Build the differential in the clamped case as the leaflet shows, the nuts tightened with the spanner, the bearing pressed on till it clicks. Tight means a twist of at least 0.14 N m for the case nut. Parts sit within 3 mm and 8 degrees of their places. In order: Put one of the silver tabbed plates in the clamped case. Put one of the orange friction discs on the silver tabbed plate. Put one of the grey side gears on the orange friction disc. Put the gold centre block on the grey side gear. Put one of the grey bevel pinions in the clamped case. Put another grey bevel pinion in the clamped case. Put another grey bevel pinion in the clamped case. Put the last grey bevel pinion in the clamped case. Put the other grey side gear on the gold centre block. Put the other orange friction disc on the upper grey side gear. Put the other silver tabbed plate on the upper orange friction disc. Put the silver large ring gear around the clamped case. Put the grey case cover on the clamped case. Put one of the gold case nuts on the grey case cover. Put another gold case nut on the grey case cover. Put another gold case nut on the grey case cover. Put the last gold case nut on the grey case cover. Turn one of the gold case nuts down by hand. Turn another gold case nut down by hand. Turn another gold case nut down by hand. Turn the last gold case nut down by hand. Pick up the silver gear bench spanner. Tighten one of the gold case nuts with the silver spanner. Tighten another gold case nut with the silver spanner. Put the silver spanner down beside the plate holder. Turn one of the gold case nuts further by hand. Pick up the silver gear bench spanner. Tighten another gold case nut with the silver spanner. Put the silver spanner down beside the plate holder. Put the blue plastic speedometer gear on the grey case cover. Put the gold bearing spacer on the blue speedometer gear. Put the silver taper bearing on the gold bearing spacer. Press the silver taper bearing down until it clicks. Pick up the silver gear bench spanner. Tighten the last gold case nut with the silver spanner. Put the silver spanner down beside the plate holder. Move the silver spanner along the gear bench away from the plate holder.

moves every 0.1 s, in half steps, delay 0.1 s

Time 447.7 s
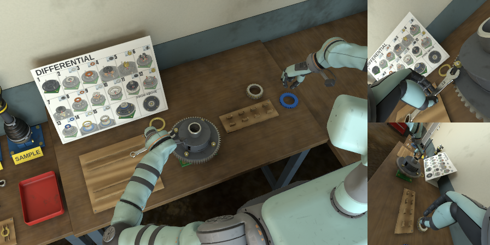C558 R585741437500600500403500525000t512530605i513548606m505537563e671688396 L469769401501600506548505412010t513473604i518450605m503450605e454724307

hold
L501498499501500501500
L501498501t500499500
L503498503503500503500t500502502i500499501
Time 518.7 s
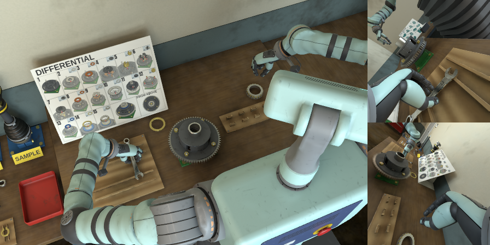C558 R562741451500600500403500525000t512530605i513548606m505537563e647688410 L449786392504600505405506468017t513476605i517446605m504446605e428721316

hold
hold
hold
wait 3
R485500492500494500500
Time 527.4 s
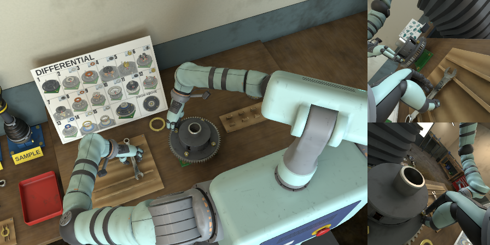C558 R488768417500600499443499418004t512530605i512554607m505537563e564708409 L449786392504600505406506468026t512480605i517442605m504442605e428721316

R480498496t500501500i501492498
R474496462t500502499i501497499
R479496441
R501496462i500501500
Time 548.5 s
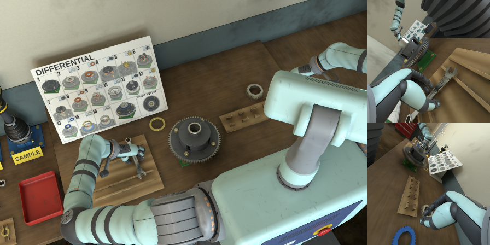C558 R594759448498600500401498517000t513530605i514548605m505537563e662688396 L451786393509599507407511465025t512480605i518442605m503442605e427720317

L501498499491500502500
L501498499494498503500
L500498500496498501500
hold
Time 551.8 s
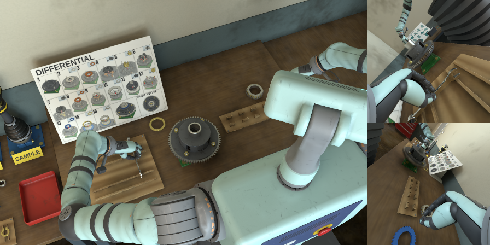C558 R594759448498600500401498517000t513530605i514548605m505537563e662688396 L450782393519598505409520464001t513466603i518452604m504452604e427720318

L492500494510500469500i500501500
L490502495512500471500t500498499
L492500497511500474500
L495500497510500475500i500501500m500501500e525526516
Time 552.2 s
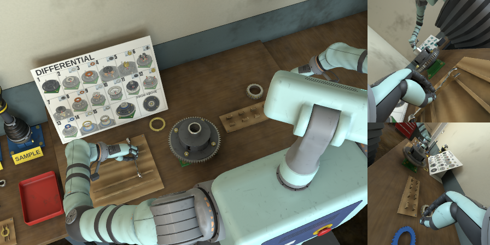C558 R594759448498600500401498517000t513530605i514548605m505537563e662688396 L449782393540591512416542467000t513465603i518453604m504452604e431725319

L495500497508500482500
L497500497503500489500
L500500497
hold
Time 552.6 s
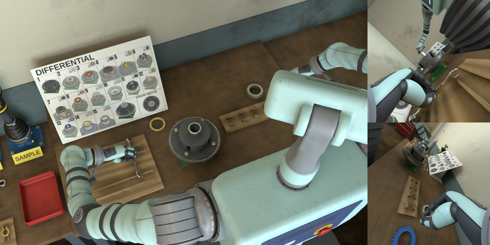C558 R594759448498600500401498517000t513530605i514548605m505537563e662688396 L448783393549586515420551468000t513465602i518453604m504453604e434727321

hold
hold
Lt500499500i500501500
Lm500501500
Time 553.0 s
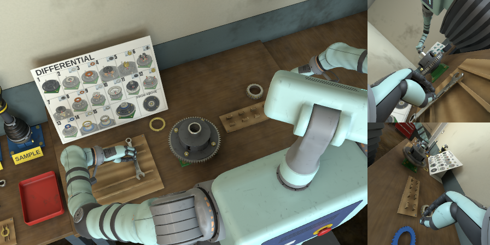C558 R594759448498600500401498517000t513530605i514548605m505537563e662688396 L448783393549586515420551468000t513464602i518454604m504453604e434728321

Lt500511502i500492501m499492501
Lt500516502i500488501m499488501
hold
hold
hold
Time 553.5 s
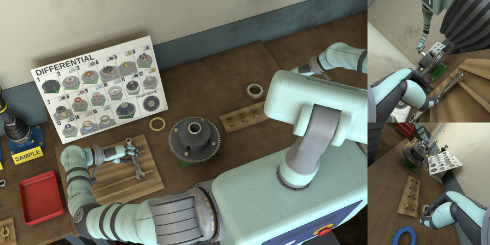C558 R594759448498600500401498517000t513530605i514548605m505537563e662688396 L448783393549586515420551468023t513478604i518443605m503443605e434727321

hold
hold
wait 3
Le507506502
L500498497500500503500
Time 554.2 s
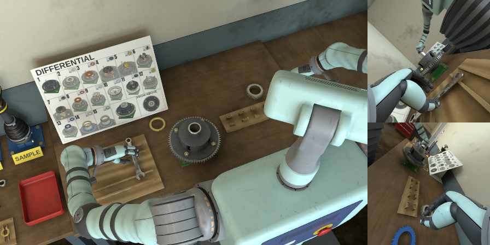C558 R594759448498600500401498517000t513530605i514548605m505537563e662688396 L448783393549586515420551468025t513480604i518442605m503442605e434728321

L501498499500500506500
L501496499498500507500e503506495
L500496497497500508500e505508493
L501498499497500508500
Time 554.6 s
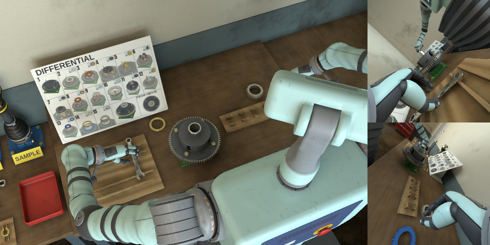C558 R594759448498600500401498517000t513530605i514548605m505537563e662688396 L448783393544589514418546468025t513480604i518442605m503442605e435729320

L501496499497500508500
L501496499497500508500
L501498499498500507500
L501498499498500507500
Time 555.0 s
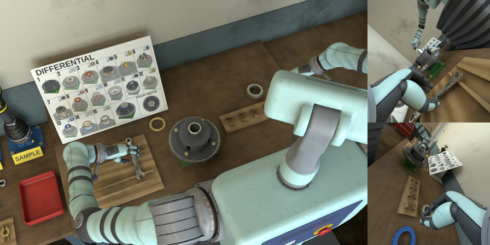C558 R594759448498600500401498517000t513530605i514548605m505537563e662688396 L448783393539591512415540467025t513480604i518442605m503442605e434728319

L503496497497500508500
L500496497497500508500
L500498497497500508500
L501498499498500507500
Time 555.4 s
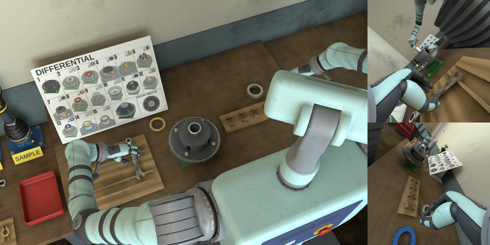C558 R594759448498600500401498517000t513530605i514548605m505537563e662688396 L448783393533594509413534466025t513480604i518442605m503442605e433728318

L501498499498500507500
L501496499497500508500
L501496499497500508500
L501498499498500507500
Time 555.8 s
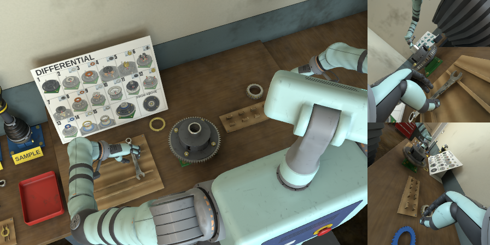C558 R594759448498600500401498517000t513530605i514548605m505537563e662688396 L448783393527596507411528465025t513480604i518442605m503442605e432727317

L501496499498500507500
L501496499497500508500
L501498499497500508500
L501498499497500508500
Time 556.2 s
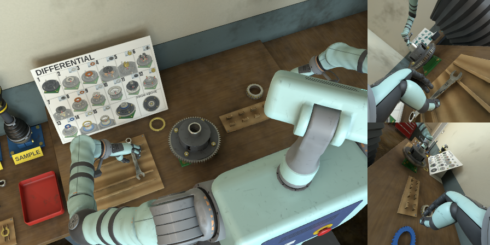C558 R594759448498600500401498517000t513530605i514548605m505537563e662688396 L448783393521598505409522464025t513480604i518442605m503442605e431726317

L501496499498500507500
L501496499498500507500
L501498499497500508500
L501498499497500508500
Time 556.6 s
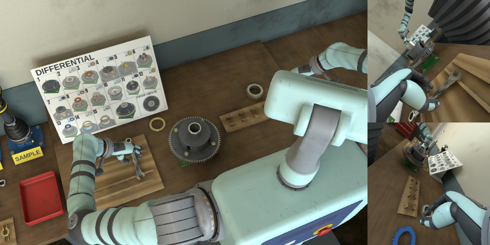C558 R594759448498600500401498517000t513530605i514548605m505537563e662688396 L449783393516599503408516464025t513480604i518442605m503442605e431725317

L501498499497500508500
L501496499498500507500
L501496499498500507500
L501498499498500507500
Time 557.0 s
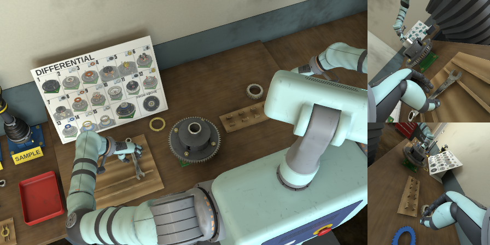C558 R594759448498600500401498517000t513530605i514548605m505537563e662688396 L449783393510599501407510464025t513480604i518442605m503442605e430724317

L501498499498500507500
hold
hold
hold
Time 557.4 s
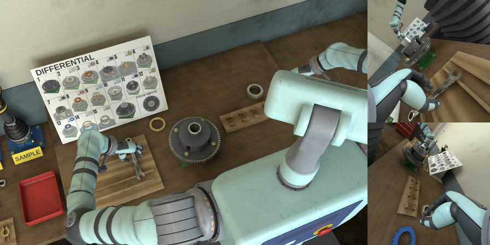C558 R594759448498600500401498517000t513530605i514548605m505537563e662688396 L449783393507600500407506463025t513480604i518442605m503442605e430724317

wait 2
L504500496500504500500
L509504498500508500500
L507508499
L504508499500502500500
L500508497
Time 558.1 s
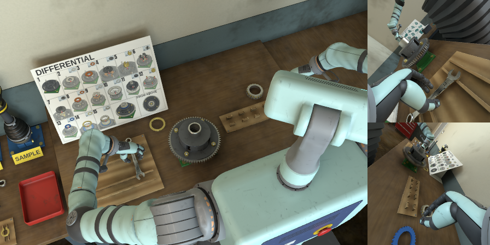C558 R594759448498600500401498517000t513530605i514548605m505537563e662688396 L450785393507600500406506467025t513480604i518442605m503442605e431725318

L500506497
hold
hold
hold
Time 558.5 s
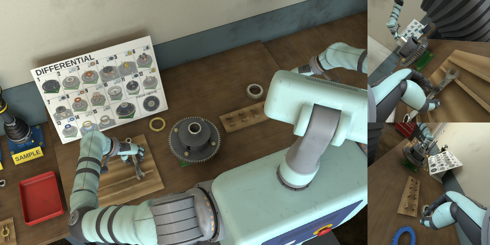C558 R594759448498600500401498517000t513530605i514548605m505537563e662688396 L450786393507600500406506467025t513480604i518442605m503442605e431725318

Lt500494500i500505500m500505500
Lt500490500i500510500
Lt500495500i500505500m500505500
Lt500496500i500505500m500505500
Lt500501500i500501500m500505500
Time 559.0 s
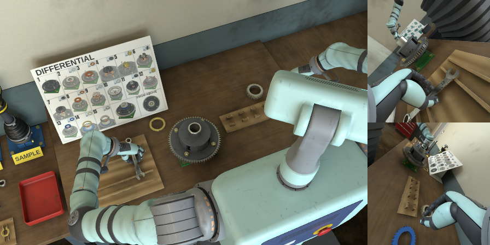C558 R594759448498600500401498517000t513530605i514548605m505537563e662688396 L450786393507600500406506467012t513473605i518448606m503448605e431725318

Lt500497499i500503499m500500499
Lt500492498i500505498m500500499
hold
Lt501492498i500505499m501502500
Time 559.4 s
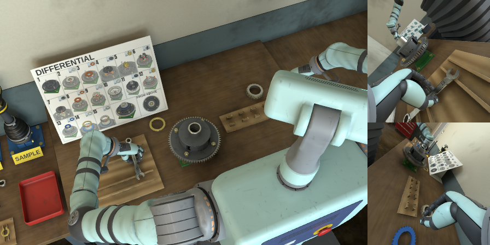C558 R594759448498600500401498517000t513530605i514548605m505537563e662688396 L450786393507600500406506467010t513472604i518450605m503448605e431725318

Lm501502499
Li499506498m500503499
hold
hold
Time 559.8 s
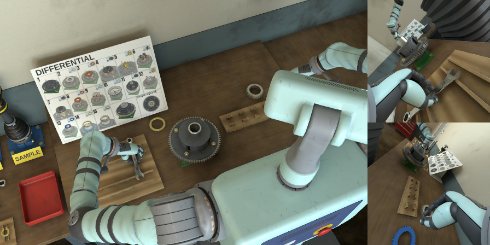C558 R594759448498600500401498517000t513530605i514548605m505537563e662688396 L450786393507600500406506467010t513472604i518450605m503449605e431725318

L499494499
L499490499
L500488497
L500488497
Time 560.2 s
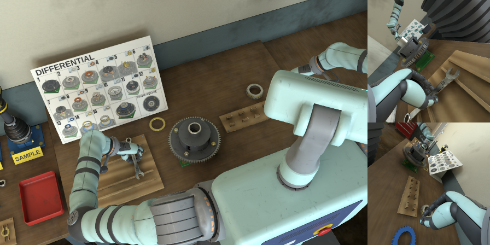C558 R594759448498600500401498517000t513530605i514548605m505537563e662688396 L450785393507600500406506467010t513472604i517450605m503449605e431724318

hold
L501494499
hold
hold
hold
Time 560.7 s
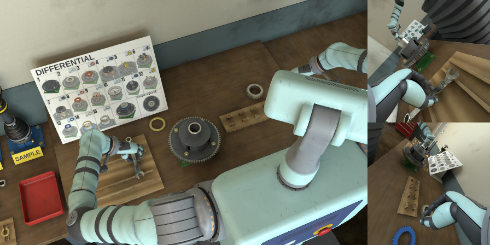C558 R594759448498600500401498517000t513530605i514548605m505537563e662688396 L450784393507600500406506467010t513472604i517450605m503449605e430724318

L501488499
L504478499
L508466500503502500500
L515458502
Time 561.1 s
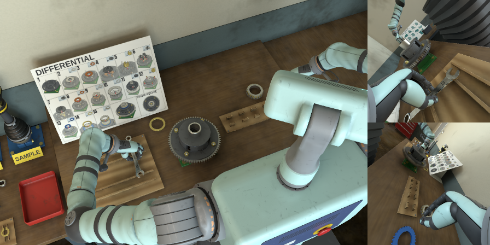C558 R594759448498600500401498517000t513530605i514548605m505537563e662688396 L451780393507600501406507468010t513472604i517450605m503449605e429723317

L528452507503504500500
L540448512501508501500
L549444515500510500500
L554444516500508500500
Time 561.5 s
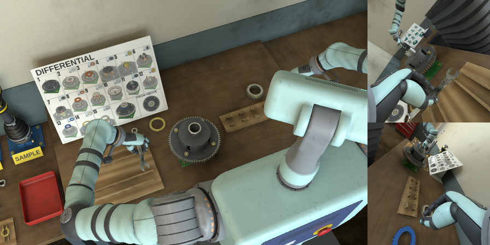C558 R594759448498600500401498517000t513530605i514548605m505537563e662688396 L459769396506600501404506472010t513472604i517450605m503449605e427719320

L557444516500508500500
L556444517501510499500
L556444517500512497500
L557446516499512499500
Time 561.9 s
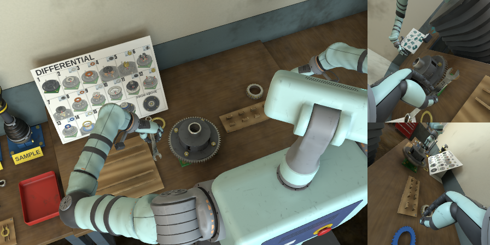C558 R594759448498600500401498517000t513530605i514548605m505537563e662688396 L472758400506600501402506480010t513472604i517450605m503449605e427716327

L562452515500516500500
L567460515501524499500
L571474514500530497500
L573484513499536499500
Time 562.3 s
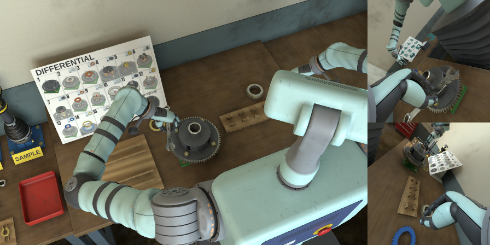C558 R594759448498600500401498517000t513530605i514548605m505537563e662688396 L486750404506600500400506497010t513472604i517450605m503449605e431713340

L574490511500538500500
L574492511501538499500
L573492510501538499500
L573490510500540500500
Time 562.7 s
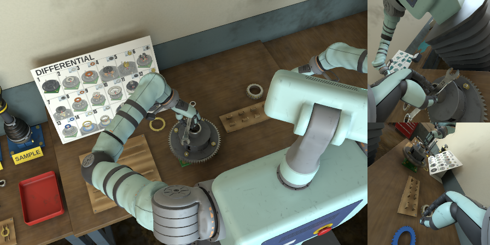C558 R595759449498600500401498517000t513530605i514548605m505537563e662687396 L503749407506600498404507526010t513472604i517450605m503449605e441713355

L570492510500540500500
L566496505501538499500
L561502502501538499500
L554506497501538499500
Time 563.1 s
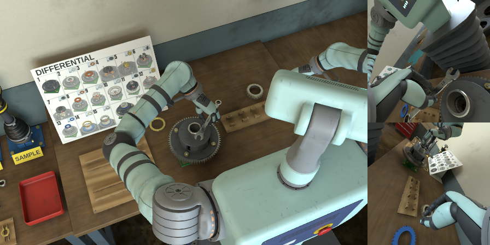C558 R595759449498600500401498517000t513530605i514548605m505537563e662687396 L518749409505600496416507554010t513472604i517450605m503449605e454711367

L548508494501538499500
L547510493501538501500
L547512493501538501500
L547512493501538499500
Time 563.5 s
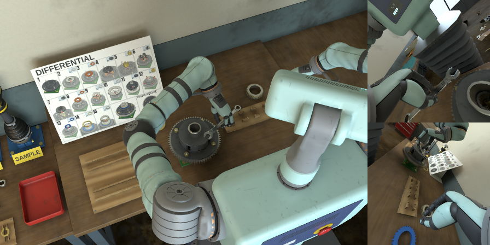C558 R595759449498600500401498517000t513530605i514548605m505537563e662687396 L528752408504600494435507576010t513472604i517450605m503449605e468709374

L546512491501540499500
L544514490500540500500
L540520491500536500500
L535528491501532499500
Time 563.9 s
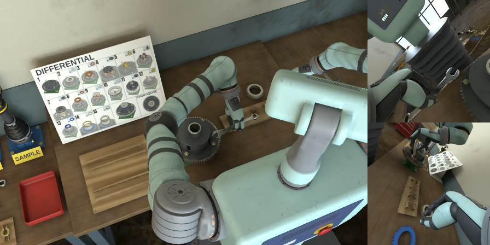C558 R595759449498600500401498517000t513530605i514548605m505537563e662687396 L538756406502600493460507591010t513472604i517450605m503449605e483708378

L528536489501530499500
L519542488501526501500e552502499
L508534491501516501500e534498499
L499524493501508499500e517500498
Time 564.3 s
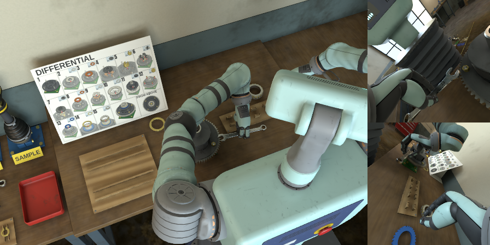C558 R595759449498600500401498517000t513530605i514548605m505537563e662687396 L543765405501600493478507597010t513472604i517450605m503449605e493709378

L495516494501504499500e506502497
L493512493e500502500
L496506496
hold
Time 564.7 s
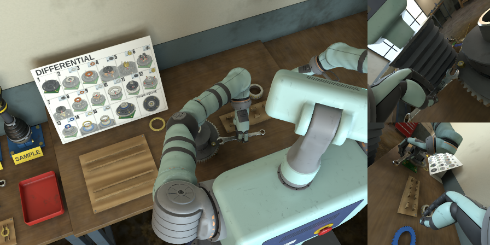C558 R595759448498600500401498517000t513530605i514548605m505537563e662687396 L542768404501600493480507598010t513472604i517450605m503449605e493709378

hold
hold
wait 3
L496496496
hold
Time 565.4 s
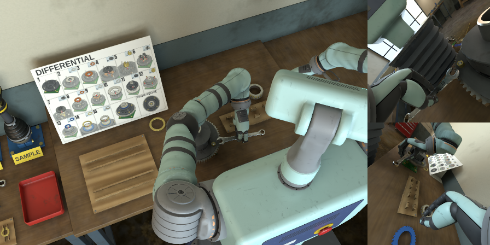C558 R595759449498600500401498517000t513530605i514548605m505537563e662687396 L542768404501600493479507598010t513472604i517450605m503449605e493709378

hold
hold
L495496497500498500500
L490498498500496500500e493494504
